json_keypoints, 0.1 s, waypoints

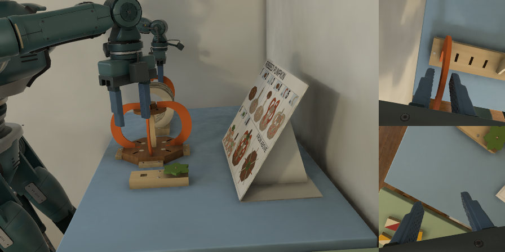R 440 -377 229, 0 0 -100, 70 71 0, 58. L 448 480 144, -4 0 -100, 0 -100 0, 24. Base. Camera 558 -1210 455, 0 96 -29, 100 -1 -6
{"right": {"points": [439.8, -377.4, 348.7, 412.8, -404.6, 228.5, 467.4, -349.2, 228.9]}, "left": {"points": [452.9, 480.1, 263.5, 448.2, 457.6, 143.6, 448.0, 502.1, 143.5]}, "base": [0.0, 0.0, 0.000]}

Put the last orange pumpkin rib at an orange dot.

{"right": {"points": [437.9, -375.8, 348.4, 412.2, -404.4, 228.2, 466.6, -348.8, 228.5]}, "left": {"points": [452.8, 480.0, 263.7, 448.2, 469.5, 143.8, 448.1, 490.0, 143.8]}, "base": [0.5, -0.6, 0.000]}
